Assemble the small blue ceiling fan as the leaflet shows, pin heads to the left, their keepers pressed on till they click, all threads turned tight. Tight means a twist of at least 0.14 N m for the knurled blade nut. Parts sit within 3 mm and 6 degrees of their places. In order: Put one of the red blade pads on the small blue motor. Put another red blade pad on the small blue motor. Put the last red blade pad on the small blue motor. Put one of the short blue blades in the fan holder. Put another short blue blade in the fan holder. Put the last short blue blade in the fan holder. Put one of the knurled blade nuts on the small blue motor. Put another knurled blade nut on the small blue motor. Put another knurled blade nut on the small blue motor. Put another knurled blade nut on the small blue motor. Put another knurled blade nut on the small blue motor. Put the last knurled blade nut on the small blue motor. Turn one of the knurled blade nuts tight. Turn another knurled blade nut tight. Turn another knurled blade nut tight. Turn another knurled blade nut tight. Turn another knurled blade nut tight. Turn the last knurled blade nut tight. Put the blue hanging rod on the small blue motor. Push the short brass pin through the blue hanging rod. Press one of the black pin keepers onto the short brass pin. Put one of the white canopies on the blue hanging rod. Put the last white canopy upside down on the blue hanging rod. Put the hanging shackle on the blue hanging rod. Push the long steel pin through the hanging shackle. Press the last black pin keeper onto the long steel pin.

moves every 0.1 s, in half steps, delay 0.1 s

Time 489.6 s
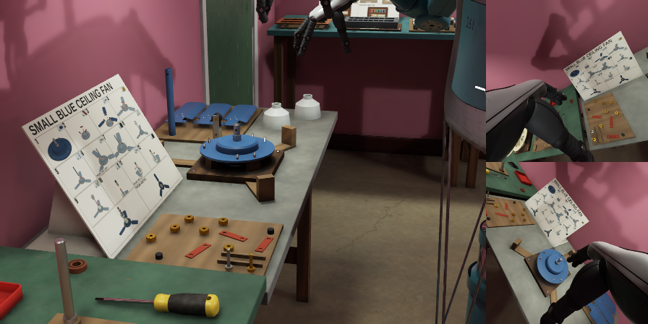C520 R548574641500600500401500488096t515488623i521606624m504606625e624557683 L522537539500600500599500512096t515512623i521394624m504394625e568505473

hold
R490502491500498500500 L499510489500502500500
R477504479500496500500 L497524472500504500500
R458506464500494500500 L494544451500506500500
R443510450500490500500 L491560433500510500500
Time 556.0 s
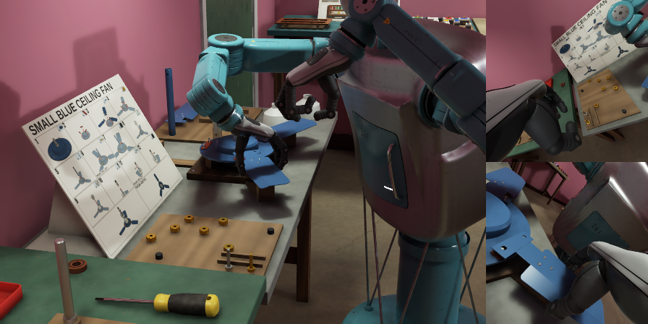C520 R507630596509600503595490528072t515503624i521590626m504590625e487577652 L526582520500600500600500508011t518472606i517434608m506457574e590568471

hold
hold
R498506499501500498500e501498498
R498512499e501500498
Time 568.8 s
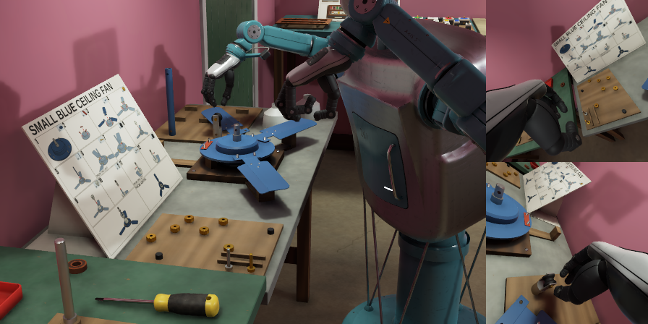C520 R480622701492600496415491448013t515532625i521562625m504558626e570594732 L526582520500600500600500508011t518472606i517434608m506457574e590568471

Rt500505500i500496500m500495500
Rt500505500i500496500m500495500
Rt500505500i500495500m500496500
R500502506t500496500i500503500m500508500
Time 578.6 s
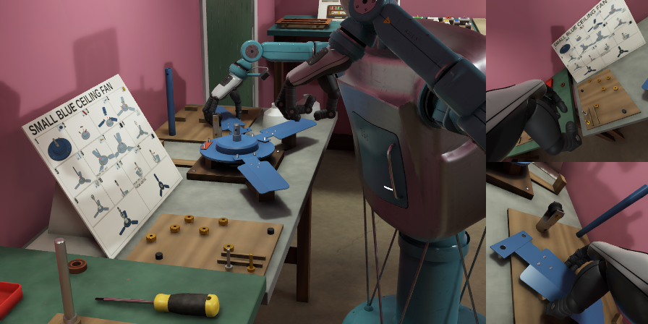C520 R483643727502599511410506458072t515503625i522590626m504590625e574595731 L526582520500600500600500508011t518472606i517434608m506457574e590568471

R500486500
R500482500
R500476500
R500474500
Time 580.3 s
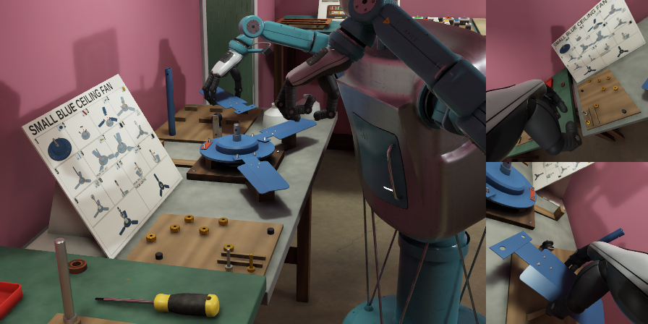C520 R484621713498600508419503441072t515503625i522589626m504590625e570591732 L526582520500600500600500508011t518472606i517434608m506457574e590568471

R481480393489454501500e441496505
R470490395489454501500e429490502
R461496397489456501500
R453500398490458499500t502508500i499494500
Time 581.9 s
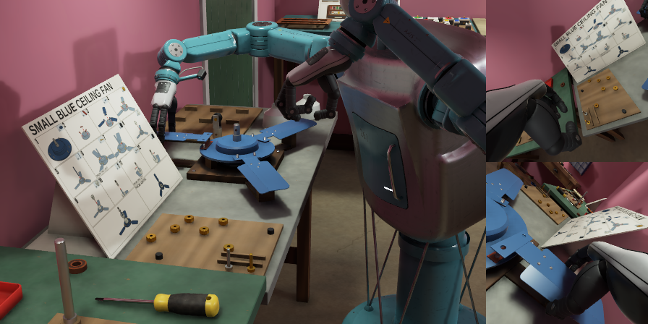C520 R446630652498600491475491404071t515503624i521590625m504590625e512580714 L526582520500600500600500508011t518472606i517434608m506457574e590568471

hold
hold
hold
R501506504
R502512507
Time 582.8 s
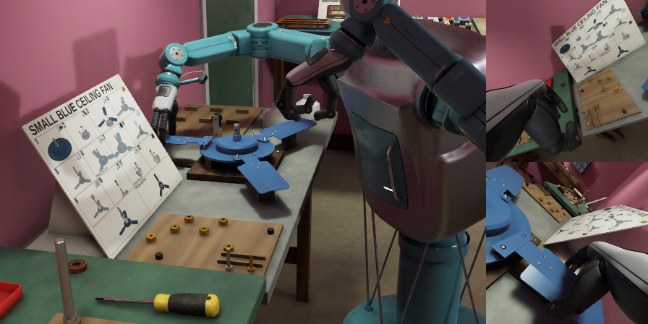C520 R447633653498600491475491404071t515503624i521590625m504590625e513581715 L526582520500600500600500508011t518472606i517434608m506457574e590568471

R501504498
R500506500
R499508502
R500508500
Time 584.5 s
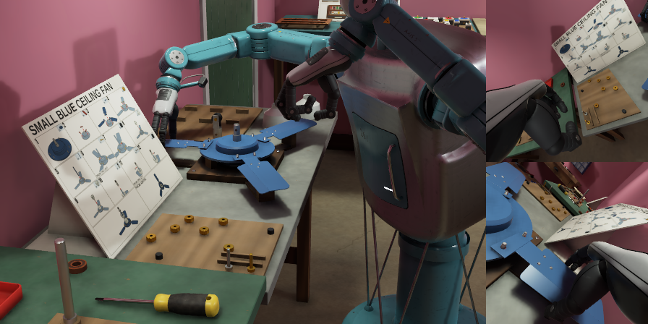C520 R447635653498600491475491404085t515497624i521596625m504597625e513581715 L526582520500600500600500508011t518472606i517434608m506457574e590568471

hold
R500496500
R500480500
R505462497500502500500
R523444485500510500500
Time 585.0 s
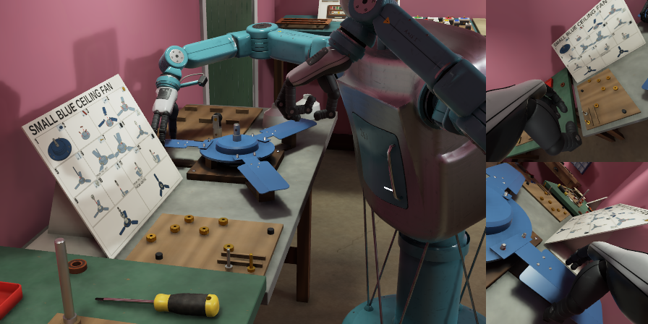C520 R447631653498600491475491404086t515496624i521597625m504598625e513580715 L526582520500600500600500508011t518472606i517434608m506457574e590568471

R540434475502520499500
R554428467502528499500
R562428463502532499500
R562428461503532497500
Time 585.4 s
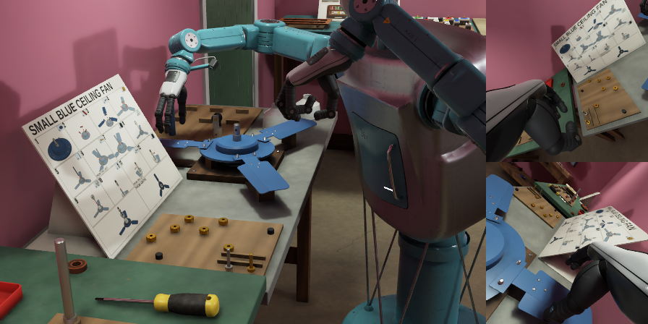C520 R456618647497600493460492409086t515496624i521597625m504598625e520578720 L526582520500600500600500508011t518472606i517434608m506457574e590568471

R563428459503532497500
R563426459503532497500
R564426461503534497500e492466490
R564428461503534495500e486456482
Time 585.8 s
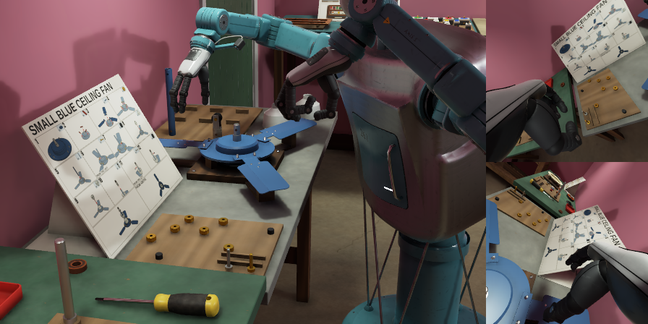C520 R471600638497600497437496423086t515496624i521597625m504598625e520573720 L526582520500600500600500508011t518472606i517434608m506457574e591567471

R562428461503532495500e479450476
R555436463503530495500e477450471
R550442468501526496500
R540454475501520498500
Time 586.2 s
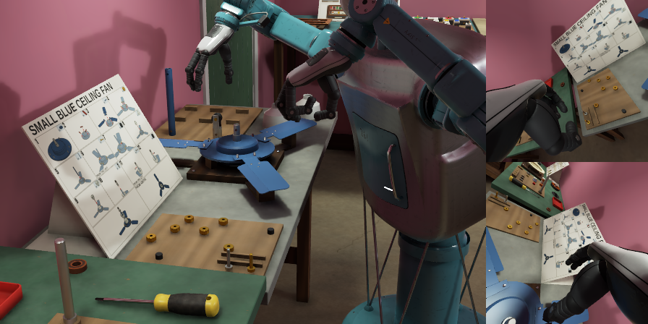C520 R482588631499600500423499437086t515496624i521597625m504598625e516563714 L526582520500600500600500508011t518472606i517434608m506457574e590568471

R527470482501514498500e483476477
R513486491
hold
hold
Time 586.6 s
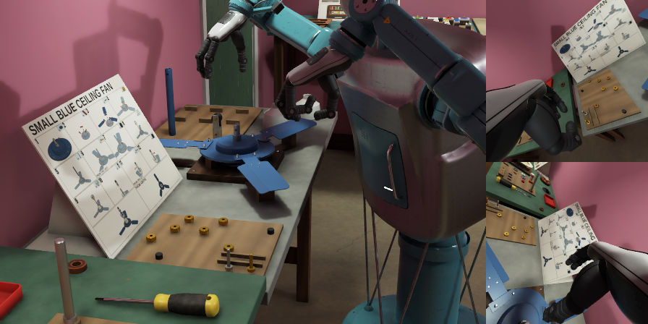C520 R487582628500600500417500444086t515496624i521597625m504598625e514559711 L526582520500600500600500508011t518472606i517434608m506457574e590568471

hold
B500500499
B500500493
B499501481
B498502467
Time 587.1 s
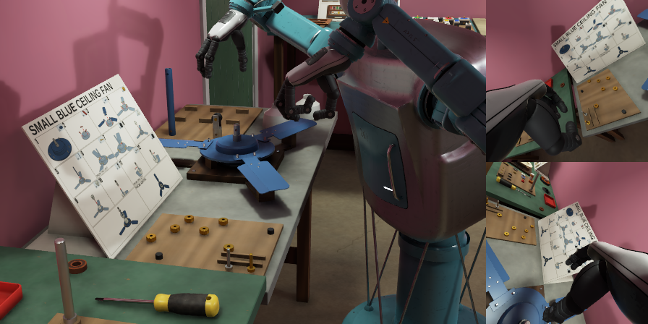C520 R488582630500600500417500445086t515496624i521597625m504598625e517559714 L525582521500600500600500507011t518472606i517434608m506457574e587568472

B497502454
B497502444
B497503436
B497504430
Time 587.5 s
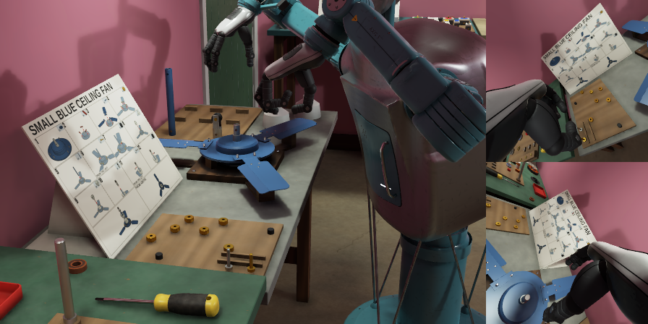C520 R493582649500600500409500458086t515496624i521597625m504598625e536559728 L513582536500600500600500492011t518472606i517434608m506457574e565568478

B496504428
B496503428
R500500500 B497503431
B497503436
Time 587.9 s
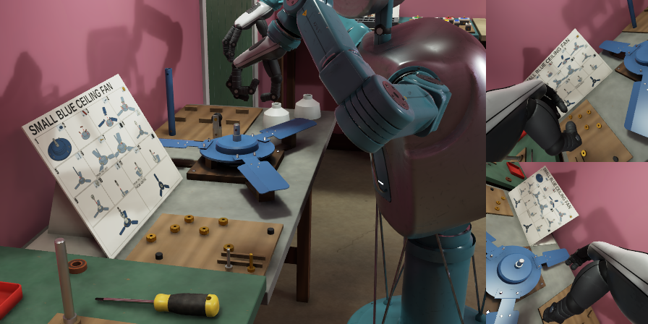C520 R506582675500600500402500479086t515496624i521597625m504598625e566559742 L501582560500600500595500470011t518472606i517434608m506457574e539568492

B497502445
B498502455
B498502467
B499501481
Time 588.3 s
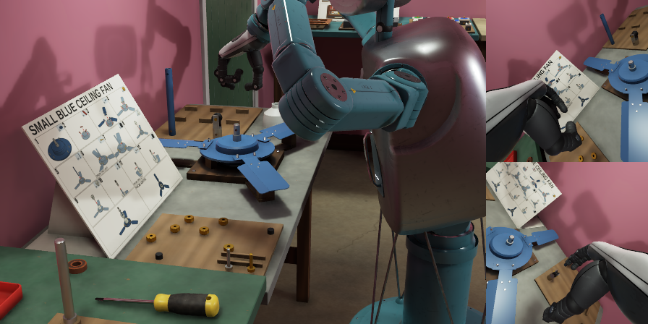C520 R519582691500600500400500495086t515496624i521597625m504598625e586559747 L495582578500600500589500455011t518472606i517434608m506457574e523568504

hold
hold
hold
hold
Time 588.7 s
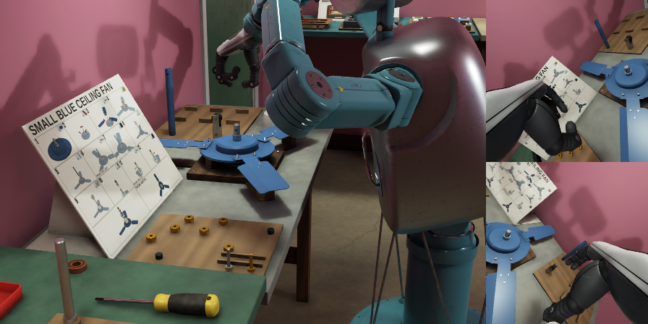C520 R520582693500600500400500497086t515496624i521597625m504598625e587559748 L495582580500600500588500453011t518472606i517434608m506457574e522568504

hold
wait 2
Lt500501502i500498503m500500502
Lt500509511i499489512m499501513
Lt500523517i502474517m498485536
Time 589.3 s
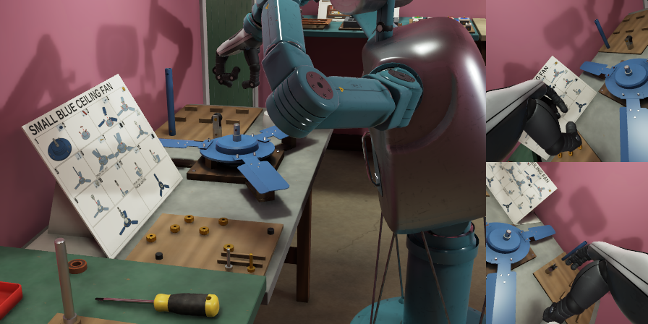C520 R520582693500600500400500497086t515496624i521597625m504598625e587559748 L495582581500600500588500453016t518475610i517430613m506458579e522568504

Lt499533514i503466511m499454546
Lt498529506i505476504m501440534
Lt498518500i505490500m502459513
Li504496499m501477500
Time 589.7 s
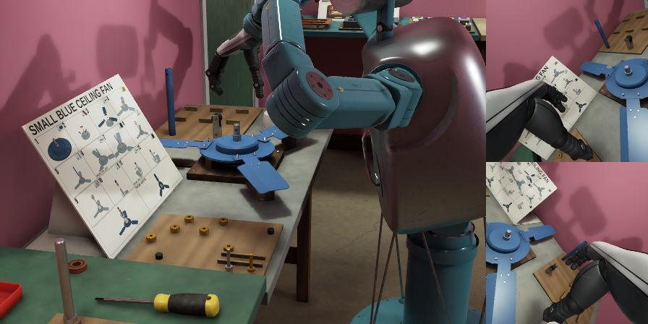C520 R520582693500600500400500497086t515496624i521597625m504598625e587559748 L495582581500600500588500453096t516510624i522396625m506403626e522568504

Lt499502499m500491499
Lt499498501i501501501m500501500
L500486500t499493501i500505500m500510500
L501470498500502500500t500487501i500510500m500512500
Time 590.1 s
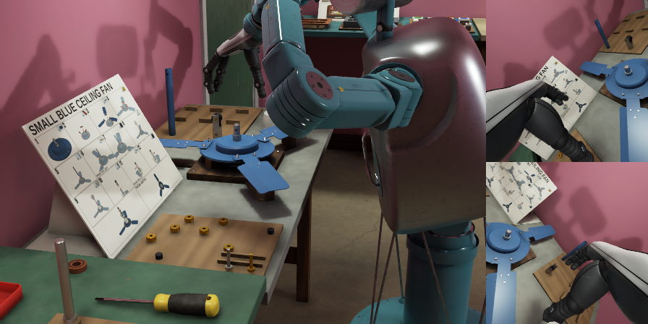C520 R520582693500600500400500497086t515496624i521597625m504598625e587559748 L495581580500600500588500453095t515510624i524399626m506400625e522567505

L496490484500510500500t500487501i500511500m500512500
L488530468500520500500i500511500m500512500
L482564452500530500500i500511500m500512500
L481580445500534500500t500498498i500511500m500512500
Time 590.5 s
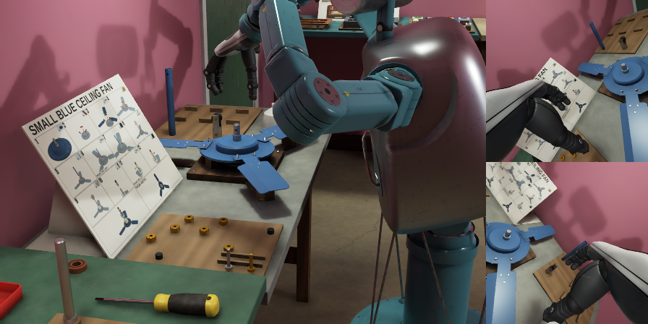C520 R520582693500600500400500497086t515496624i521597625m504598625e587559748 L492585574500600500581500441066t515496625i523414626m506416625e528573499

L482586443500536500500t500493499i500511500m500512500
L482588442500536500500t500490500i500512500m500512500
L481588441500536500500t500489500i500510500m500505500
L480588443499536502500t500489500m500504500
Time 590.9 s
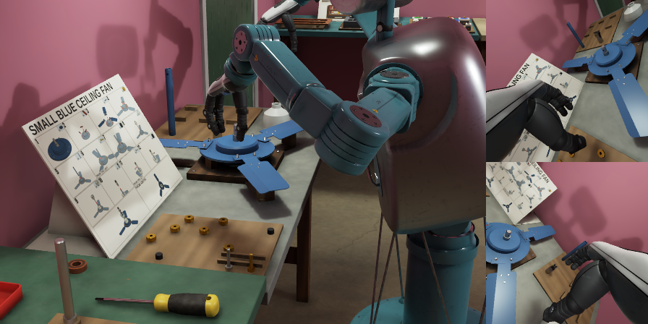C520 R520582693500600500400500497086t515496624i521597625m504598625e588559748 L489604562501600500563500422043t515487625i524429626m506430625e544580489

L483592454499530502500t500489500
L490598468500522500500t500499500i500502500
L494598482500512500500t500496499i500504499m500504499
L498590491t500497500i501500500m501500500
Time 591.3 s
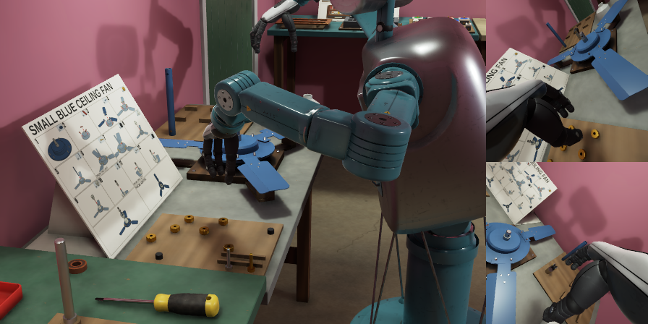C520 R520582693500600500400500497086t515496624i521597625m504598625e588559748 L486627554500600500549500413030t515478624i524434625m506433625e550581487

L501572498t500497500i500501500m500501500
L500552500t500500501i500498500m500499500
L500530500t500498500m500499500
hold
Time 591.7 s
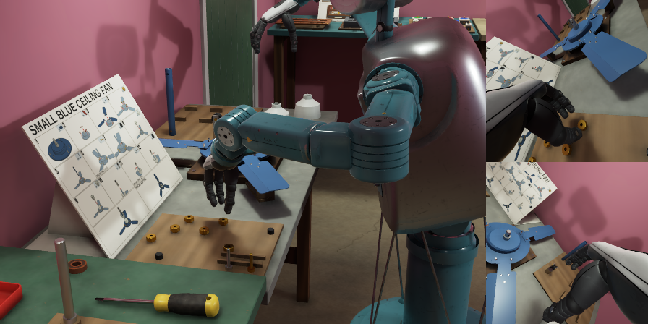C520 R520582693500600500400500497086t515496624i521597625m504598625e587559748 L486636554500600500549500413030t515477625i524432625m506432625e551582487

hold
L501516502
L501532502
L502536501
